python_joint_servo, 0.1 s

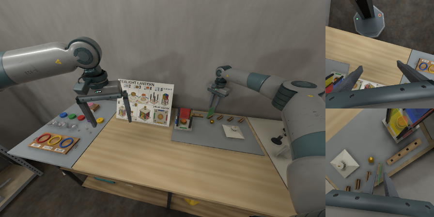R joints 92 50 -98 63 -86 86 -100, 703 -513 108, -2 -1 -100, 93 38 -3, 27. L joints 104 32 -83 114 -73 98 -96, 510 115 282, 0 0 -100, 0 100 0, 128. Torso joints 723. Base. Camera 141 -19 611, 77 -16 -62, -21 -98 0
right.servo_j([1.613, 0.878, -1.712, 1.097, -1.505, 1.507, -1.745])
right.gripper.move(0.027)
left.servo_j([1.820, 0.567, -1.451, 1.992, -1.275, 1.712, -1.682])
left.gripper.move(0.128)
torso.move(0.723)
base.move(0.000, 0.000, 0.000)

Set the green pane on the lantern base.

right.servo_j([1.592, 0.879, -1.713, 1.100, -1.510, 1.484, -1.742])
